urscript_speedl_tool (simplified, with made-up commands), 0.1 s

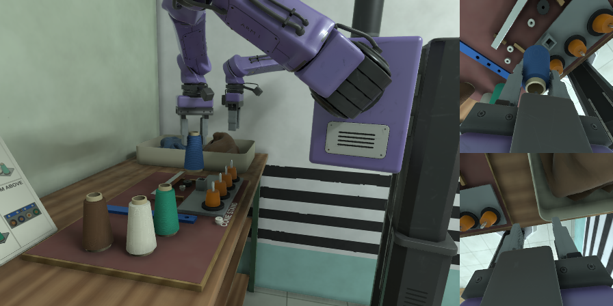R 20 155 1076, 0 100 0, 21 0 98, 50. L -96 158 798, -1 100 0, 95 1 30, 43. Base. Camera 341, 1 23 97, 100 -3 0

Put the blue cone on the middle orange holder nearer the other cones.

right: speedl(in_tool([0.000, 0.000, 0.000, 0.00, 0.00, 0.00]), a=5)
right: rq_move(119)
left: speedl(in_tool([-0.085, 0.137, -0.022, 0.00, 0.00, 0.00]), a=5)
left: rq_move(156)
set_base([0.000, 0.000, 0.00])
